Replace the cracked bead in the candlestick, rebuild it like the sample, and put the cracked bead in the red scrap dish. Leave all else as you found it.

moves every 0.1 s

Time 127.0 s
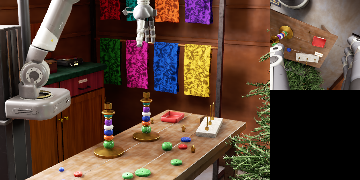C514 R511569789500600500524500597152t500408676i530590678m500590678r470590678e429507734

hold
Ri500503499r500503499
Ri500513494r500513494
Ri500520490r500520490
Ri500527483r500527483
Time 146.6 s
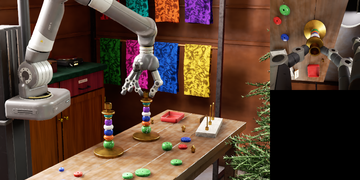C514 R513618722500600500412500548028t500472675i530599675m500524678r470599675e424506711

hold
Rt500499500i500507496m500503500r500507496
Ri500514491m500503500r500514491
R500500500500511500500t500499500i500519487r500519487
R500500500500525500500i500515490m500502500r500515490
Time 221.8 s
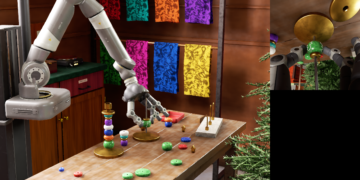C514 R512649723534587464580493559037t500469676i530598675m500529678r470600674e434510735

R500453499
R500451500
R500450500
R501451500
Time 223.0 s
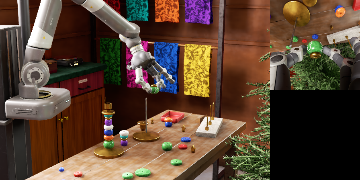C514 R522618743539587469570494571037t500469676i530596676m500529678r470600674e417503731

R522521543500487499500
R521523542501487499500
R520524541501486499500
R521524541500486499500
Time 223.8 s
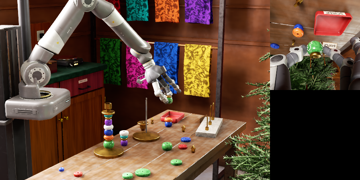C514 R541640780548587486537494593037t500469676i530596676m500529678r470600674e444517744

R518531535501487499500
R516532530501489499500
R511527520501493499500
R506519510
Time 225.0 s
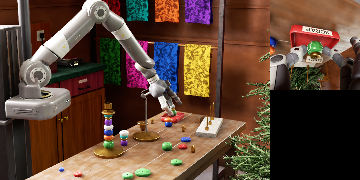C514 R547660792550587494524494597037t500469676i530596676m500529678r470600674e456531754

R499512499
R500507500t500508498m500487497
R500503500t500503499m500496499
Rt500499500m500501500
Rt500498500m500502500
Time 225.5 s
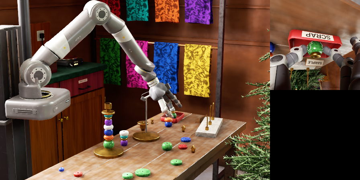C514 R547663792550586494524493597038t500468676i530596676m500530678r470600674e457533756

Rt500497500m500503500
Rt500496500m500504500
Rt500495500i500514493r500512493
Ri500517491r500514491
Rt500497500i500516490r500512492
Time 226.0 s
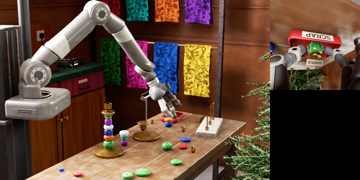C514 R547663792550586494524493597048t500463676i530607670m500535678r470611669e457533756

Rt500497500i500514490r500505496
R500499499t500496500i500512490m500502500r500513489
R500495499i500509493r500512490
R500490500t500499500r500511491
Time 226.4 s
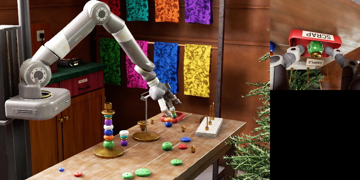C514 R547662792550586494524493597053t500460676i530622659m500536678r470618663e457532755

R500481500i500502498r500508493
R499474498m500501500r500505496
R498470490i500501499
R497469479i500503497
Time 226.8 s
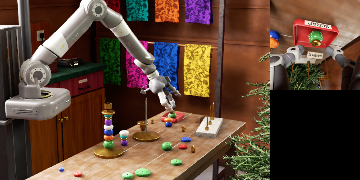C514 R547652790550586494524493597054t500460676i530621660m500537678r470625657e453526751

R496472467e486479471
R495477458i500504496
R495481453
R494484452
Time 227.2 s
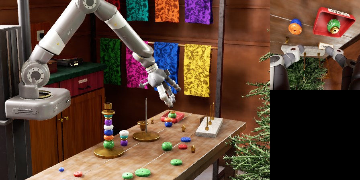C514 R545641773550586494524493597054t500460676i530621660m500537678r470625657e446517738

R494488452
R494490451
R494491450
R493493449
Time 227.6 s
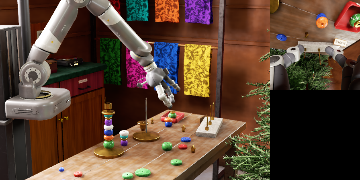C514 R542636751550586494523493597054t500460676i530621660m500537678r470625657e438511728

R493495450
R494497450500500500500
R494498450
R494500449500501500500
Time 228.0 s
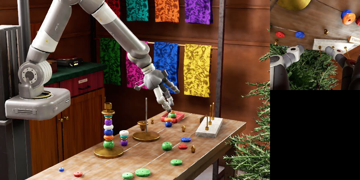C514 R538635729550586494523493597054t500460676i530621660m500537678r470625657e432508718

R494503450500503500500
R494505450500506500500
R494507452500510500500
R494511452500513500500
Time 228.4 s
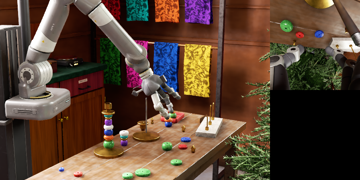C514 R536636709550586491530493595054t500460676i530621660m500537678r470625657e431508712

R494516454500514501500
R495522457499514501500
R496529464499513500500
R497533474499510500500
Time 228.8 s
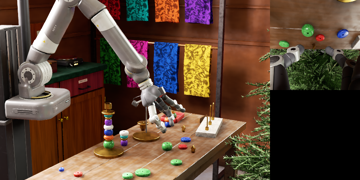C514 R533647688546587480551493586054t500460676i530621660m500537678r470625657e438512713

R498528485499506500500
R499519495
R500509500
hold
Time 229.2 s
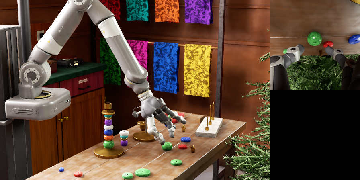C514 R532656684545587477555493583054t500460676i530621660m500537678r470625657e447517720

R500500500
hold
R500501500
R500505500
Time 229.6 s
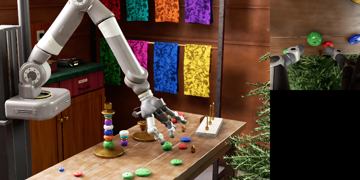C514 R532656684545586477555493583054t500460676i530621660m500537678r470625657e447517721

R500509501
R500513501
R500515500t500502500i500503497m500498500
R500514500t500503500m500495499r500498501
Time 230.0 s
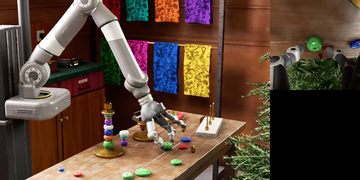C514 R532661684545587477555493583054t500460676i530621660m500537678r470625657e452520726

R500510500t500502500m500498500r500499500
Rt500504500i500503497m500494499r500499501
R500501500t500501500i500505496m500501500r500502499
hold
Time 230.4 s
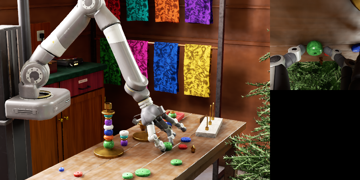C514 R532664684545586477555493583046t500463676i530620661m500533678r470624657e454523729

Rt500504500m500497500
Rt500505500i500503497
hold
Rt500501500m500496500
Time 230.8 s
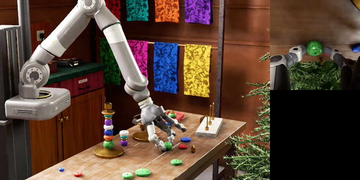C514 R532664684545586477555493583041t500466676i530622660m500531678r470625657e454523729

Rt500502500m500497500
Rt500506499i500500499m500491498r500497503
Rt500510497i500496503m500486496r500493506
Rt500511497i500493505m500485495r500491508
R500499500t500512497i500494504m500484495r500492506
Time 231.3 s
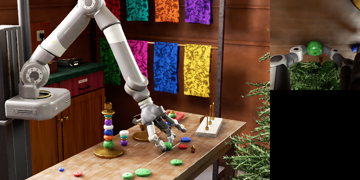C514 R533664684545586477555493583038t500468676i530613667m500529678r470619662e454523729

R500493500i500497502r500492506
R500484500500501500500i500499500r500492506
R498470504500503500500t500511497r500492505
R495457508500505500500
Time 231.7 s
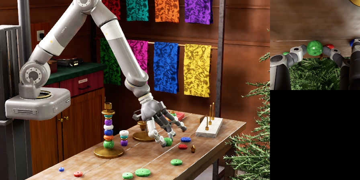C514 R532657685544586476557493582037t500468676i530604673m500529677r470609669e448517724

R492451515500506500500
R489451520500507500500i500505497r500494503e456476491
R487454526501508500500r500493504
R485456529501509500500r500493504
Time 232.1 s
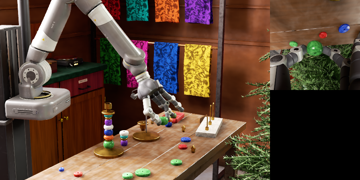C514 R528636693542586472565493575037t500468676i530605672m500529677r470602673e429507720

R484459532500508501500
R483461535500508501500
R481464537500509500500
R480467538500508500500
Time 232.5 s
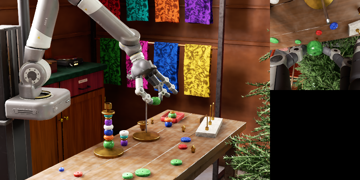C514 R520619708538586467574493566037t500468676i530607671m500529677r470598675e413502725

R480475538500507501500
R482485536500507501500
R488498524
R494506512
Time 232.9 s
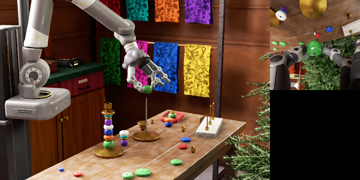C514 R512612722535586463580493560037t500468676i530608671m500529677r470598675e407500727

R498507505
hold
hold
R500500500501501500500
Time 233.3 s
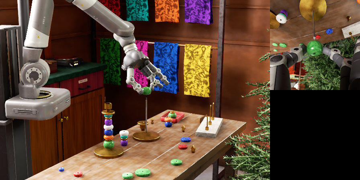C514 R512613723535586463580493560037t500468676i530608671m500529677r470598675e407500727

hold
R500500500500500500500
R500499500
R500500500
R500505499
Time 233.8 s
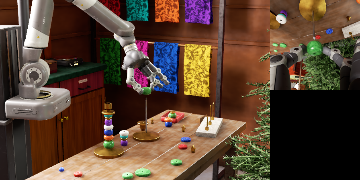C514 R512613723535586463580493559037t500468676i530608671m500529677r470598675e408500727

R500510499
R500511499
R500510500
R500515500
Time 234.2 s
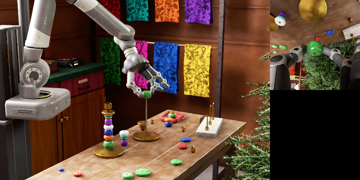C514 R512618723534586463580493559037t500468676i530608671m500529677r470598675e410501728

R500523500
R500532500
R499538500
R500540500
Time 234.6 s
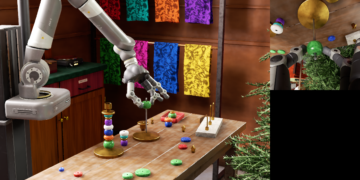C514 R512632723534586463580493559037t500468676i530608671m500529677r470598675e420503729

R500540500
R499540500
R499539500
R499533500
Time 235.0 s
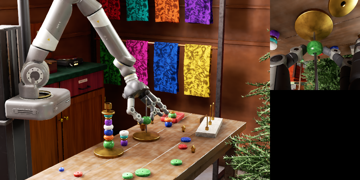C514 R512647723534586463581493559037t500468676i530608671m500529677r470598675e433509733

R499526500
R499516500
R500509499
R500504500
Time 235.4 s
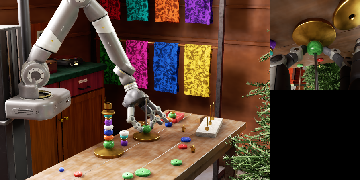C514 R512658723534586463580493559037t500468676i530608671m500529677r470598675e440513736

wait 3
R500500499t500508498m500488497r500499500
Rt500503499m500496499
Rt500499500m500501500r500501500
Rt500498500m500502500r500501500
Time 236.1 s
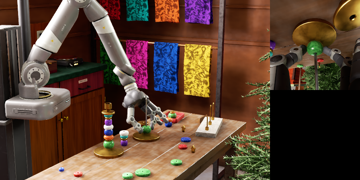C514 R512658723535586463580493559040t500467676i530608671m500531678r470598675e440513736

Rt500497500m500503500
Rt500496500m500503500
hold
Ri500508494m500502500r500513492
R500498500t500497500i500507495m500504500r500519488
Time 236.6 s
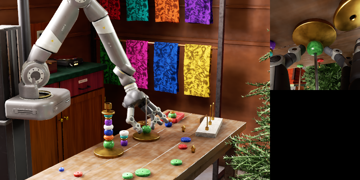C514 R512658723535586463580493559047t500463676i530609670m500534678r470601674e440513736

R500491500t500497500i500513490r500520487
R500481500r500514489
R500466500i500506495r500508493
R500453499i500505495r500505496
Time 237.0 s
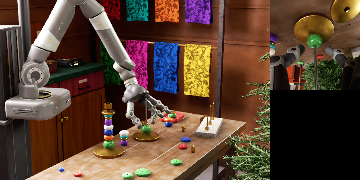C514 R512650723535586463580493559053t500461676i530620661m500537678r470621660e433509733

R500447499i500504496r500503497
R500446500i500504496
R501446500r500501499
R501449501t500504500m500496500
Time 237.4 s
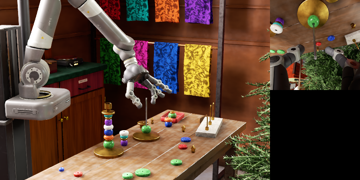C514 R512629723535586464580493559053t500461676i530624657m500537678r470624657e415502728

R504461508
R509476517t500505500m500495500
R517491531t500505500m500496500
R522502541t500502500i500500501r500499501
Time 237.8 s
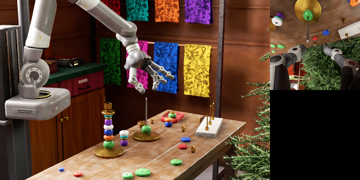C514 R516614730535586464580493559043t500465676i530624657m500532678r470625657e413502729

R524511545500498500500t500505499i500497503m500492498r500495505
R523516546500495500500t500501500i500500501m500498500r500499500
R522518544500490500500t500506499i500496503m500493499r500497503
R521520543500485499500t500500501i500501499m500503501r500503497
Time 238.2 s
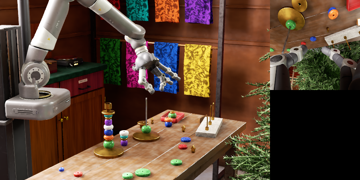C514 R526620751536587466576494565035t500469675i530623659m500527677r470622659e428507735

R520522542500482499500i500503497m500503501
R520524541501482499500i500505496r500501499
R521525541501482499500t500499500i500505496
R520527540501481500500i500503497r500505496
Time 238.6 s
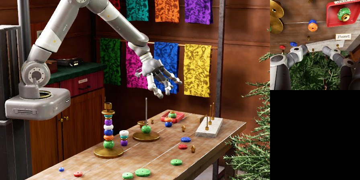C514 R536631769544586476556494582038t500468676i530624658m500530678r470622660e439513741

R519528539501481500500i500501499
R519529537501482499500i500502498r500502498
R518531535501483499500
R516532531501485499500
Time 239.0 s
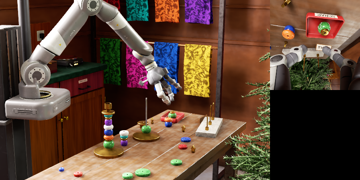C514 R544644786549587489533494594038t500468676i530623659m500530678r470625656e450522746

R511527520501490499500
R506519510
R502509503
hold
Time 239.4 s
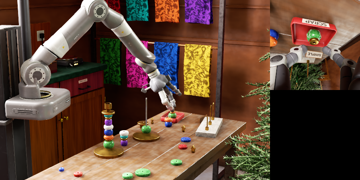C514 R548653793550586493525493597038t500468676i530623659m500530678r470625656e455528750

R500500499500499500500
R500499499
hold
R499501499
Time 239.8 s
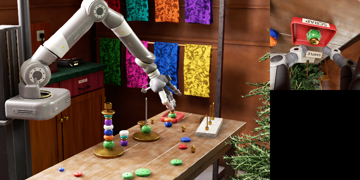C514 R548653792550586494524493597038t500468676i530623659m500530678r470625656e455528750

R499508499
R499516500i500502498
R499516500t500503499i500501499m500495499r500498502
R499510500t500502500i500502498m500498500r500499500
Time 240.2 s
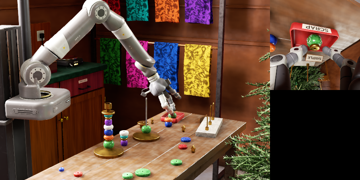C514 R547658792550587494524493597037t500468676i530622659m500529678r470625657e457530752

R500504499t500504499i500501499m500495499r500498502
Rt500501500i500503497m500500501r500501499
Ri500504496
Rt500503501i500503497m500497501
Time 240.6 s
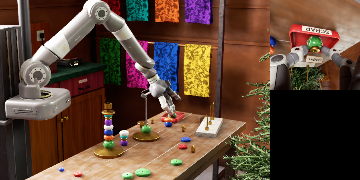C514 R548659792550586494524493597033t500471675i530622660m500527678r470623658e457531752

Rm500495500
Rt500504500m500494499
Rt500501500m500498499
Rt500504499i500502498m500493498r500501499
